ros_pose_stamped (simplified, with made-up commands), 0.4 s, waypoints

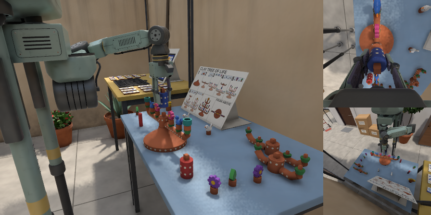R 542 136 199, 1 0 -100, 99 10 1, 40. Base. Camera 266 -641 408, 31 90 -29, 94 -34 -5
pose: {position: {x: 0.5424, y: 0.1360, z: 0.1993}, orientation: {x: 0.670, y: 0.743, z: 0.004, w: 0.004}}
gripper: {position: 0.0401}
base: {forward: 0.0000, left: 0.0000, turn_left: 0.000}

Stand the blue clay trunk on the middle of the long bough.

pose: {position: {x: 0.5425, y: 0.1346, z: 0.1871}, orientation: {x: 0.673, y: 0.740, z: 0.004, w: 0.004}}
gripper: {position: 0.0305}
base: {forward: -0.0001, left: 0.0000, turn_left: 0.000}
